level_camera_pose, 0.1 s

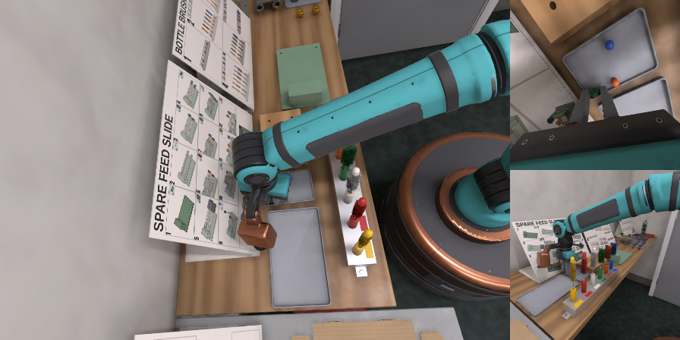R -90 708 262, 0 100 0, 97 0 -22, 21. Camera 731, -16 89 44, 98 18 0
R478677316500600500597500478021

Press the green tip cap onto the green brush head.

hold
